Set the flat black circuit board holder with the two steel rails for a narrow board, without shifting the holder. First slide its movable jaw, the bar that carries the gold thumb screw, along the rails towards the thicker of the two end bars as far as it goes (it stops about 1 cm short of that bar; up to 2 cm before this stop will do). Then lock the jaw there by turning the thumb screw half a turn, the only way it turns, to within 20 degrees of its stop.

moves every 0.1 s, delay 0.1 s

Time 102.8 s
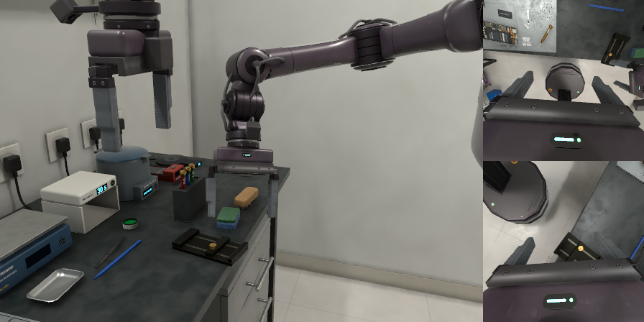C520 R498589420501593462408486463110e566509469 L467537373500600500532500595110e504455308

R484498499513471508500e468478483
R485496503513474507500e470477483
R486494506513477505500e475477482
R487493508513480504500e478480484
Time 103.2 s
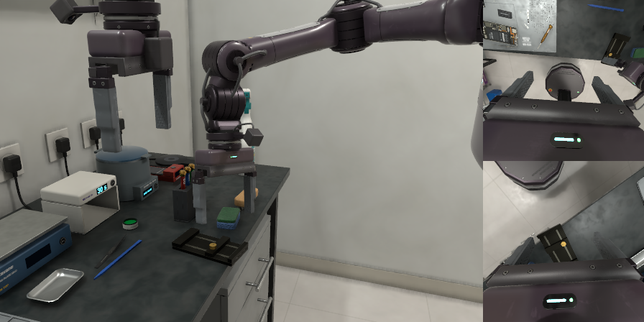C520 R492589421503598479429487430110e557502464 L467537373500600500532500595110e504455308

R489493509511483504500e483483485 Le499502503
R490492509509486503500e488486489
R492492508508490502500e489488489
R496496506506493501500e492493492
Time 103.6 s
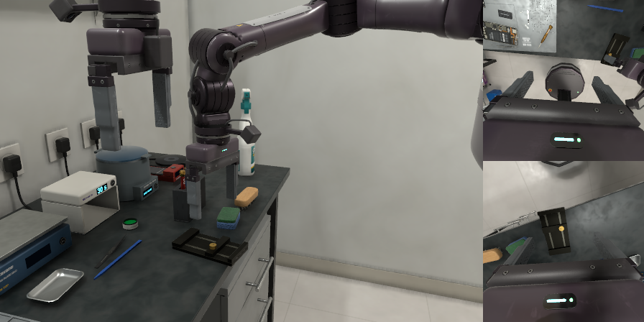C520 R486586425501600495449496414110e550493459 L467537373500600500532500595110e504455308

R497496503503495501500
R499499501
R501499500501500500500
hold
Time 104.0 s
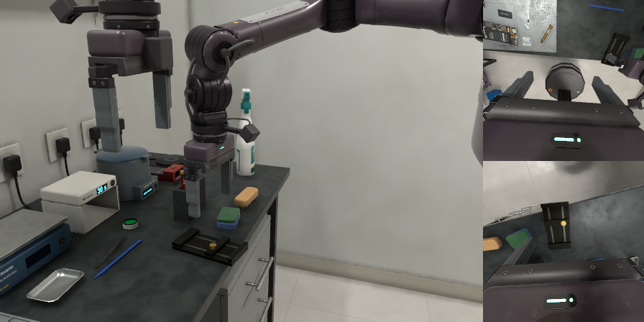C520 R485585427500600500454500411110e548491457 L467537373500600500532500595110e504455308

hold
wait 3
R502499498
hold
hold
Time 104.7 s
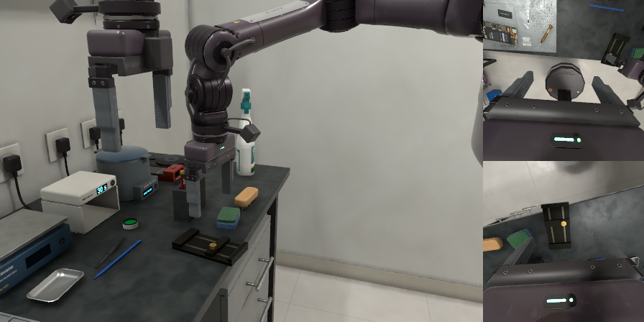C520 R485585427500600500454500411110e548491457 L467537373500600500532500595110e504455308

R501507499500500500460
R501515499500500500460
R501523499500500500460
R500527499
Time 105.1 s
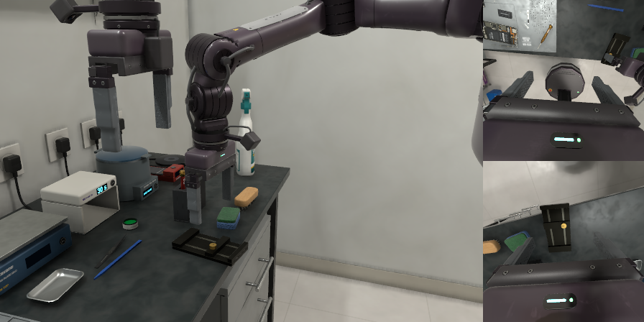C520 R485591427501600500454500411108e547494456 L467537373500600500532500595110e504455308

R500529499500500501460
R501528499500500501460
R501522500500500500460
R501516499500500500466
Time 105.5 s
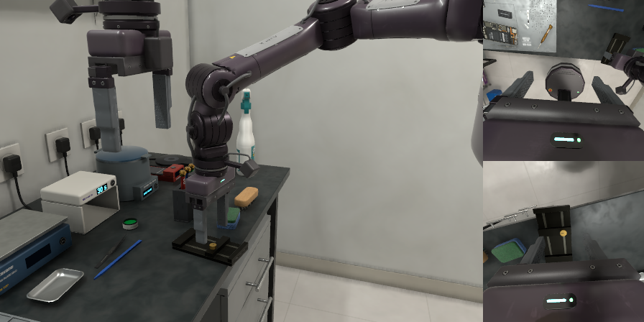C520 R485602427500600500454500411066e546499455 L467537373500600500532500595110e504455308

R501513499
R501512499
R501508499
R501504499
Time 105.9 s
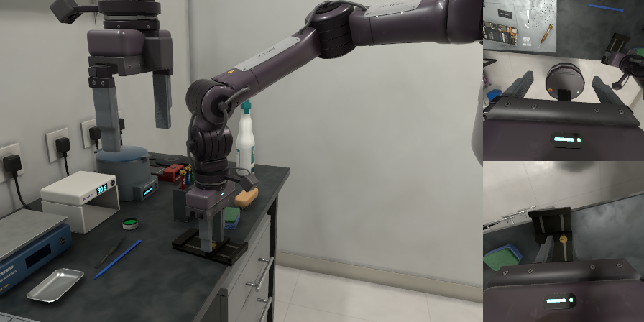C520 R485608427500600500454500411036e545503453 L467537373500600500532500595110e504455308

R501502500
hold
hold
R501499499500500500464
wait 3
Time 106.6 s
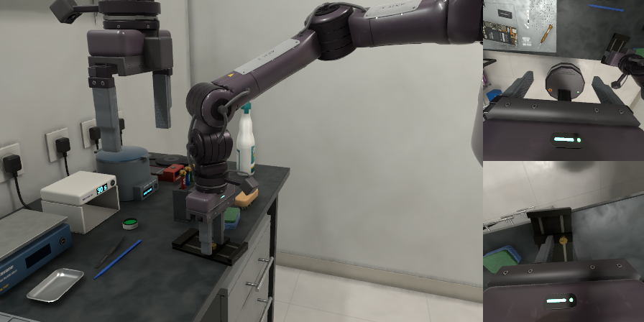C520 R485609427500600500454500411036e545504453 L467537373500600500532500595110e504455308

hold
hold
hold
hold
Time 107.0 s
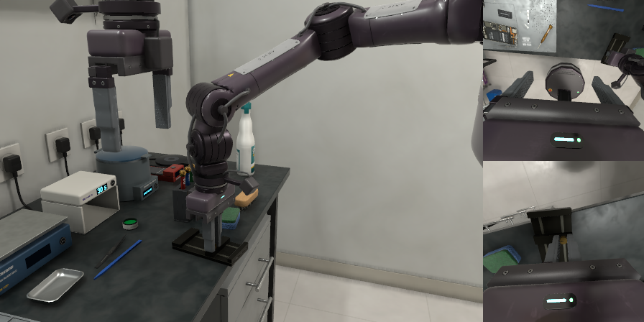C520 R485609427500600500454500411013e545504453 L467537373500600500532500595110e504455308

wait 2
R501501500
R501503500
R498504501
R494504503
R491504505
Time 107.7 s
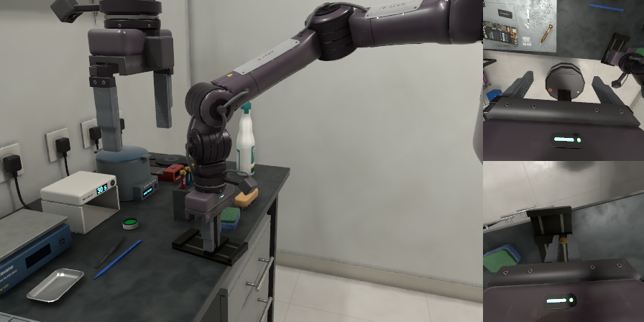C520 R484609427500600500454500411013e544504452 L467536373500600500532500595110e504455308

R488504506
R487504507
R488504506
R490504505
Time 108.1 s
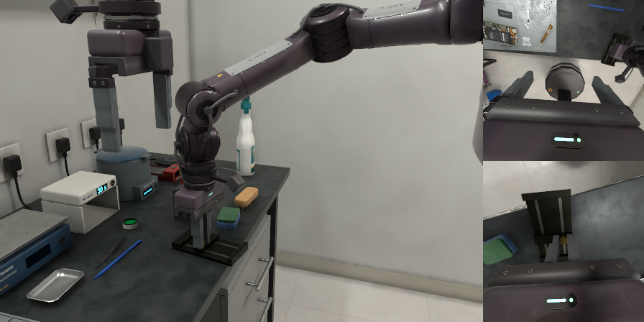C520 R478609430500600500454500411013e541505448 L467537373500600500532500595110e504455308

R493504504
R496504502
R498504501
hold
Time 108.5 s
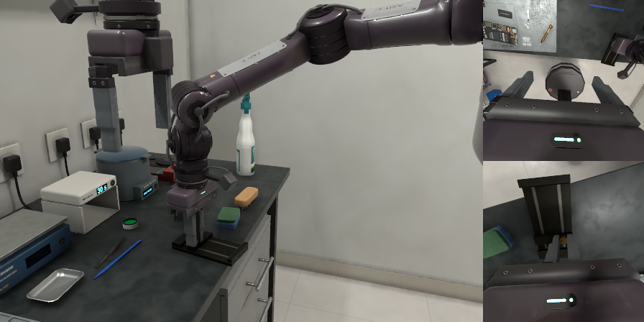C520 R475609432500600500454500411013e540505446 L467537373500600500532500595110e504455308

hold
R501504500500515500500
R501504500500532500500
R501504500500543500500
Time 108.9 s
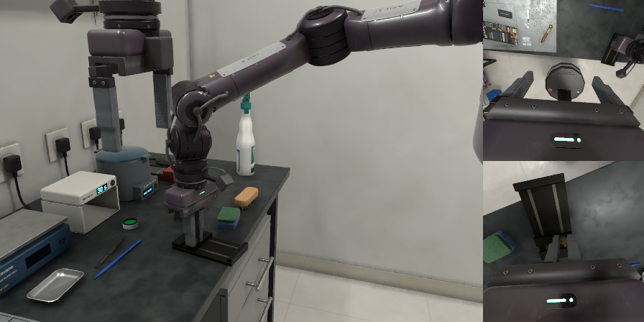C520 R475609432501600500441500419013e540506446 L467536373500600500532500595110e504455308

R501504499500549501500
R501504499501552500500e501511497
R501504499500553500500
R501504499500553500500
